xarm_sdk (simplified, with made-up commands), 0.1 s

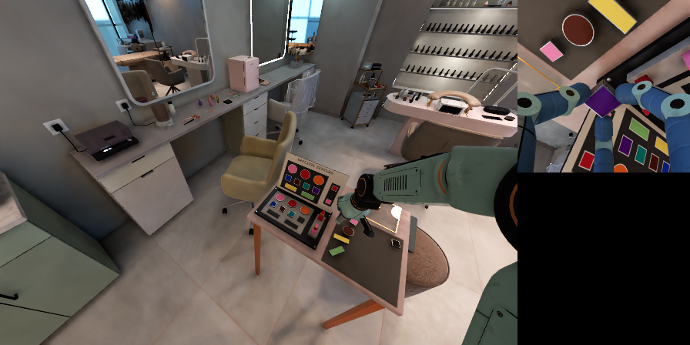R 503 40 114, 31 2 -95, 2 100 2, 28, tips 0 -23 146, 18 10 146, -20 12 146. Base. Camera 50 235 689, 69 22 -69, 31 -95 0
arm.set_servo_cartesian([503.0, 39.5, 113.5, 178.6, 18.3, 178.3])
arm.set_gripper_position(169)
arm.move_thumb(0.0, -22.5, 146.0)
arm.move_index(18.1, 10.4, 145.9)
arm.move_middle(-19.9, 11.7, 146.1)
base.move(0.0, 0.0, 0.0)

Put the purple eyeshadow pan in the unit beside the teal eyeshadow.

arm.set_servo_cartesian([501.6, 93.8, 118.9, 177.1, 16.2, 178.1])
arm.set_gripper_position(78)
arm.move_thumb(0.0, -15.7, 143.2)
arm.move_index(9.6, 4.9, 142.4)
arm.move_middle(-10.4, 5.2, 141.6)
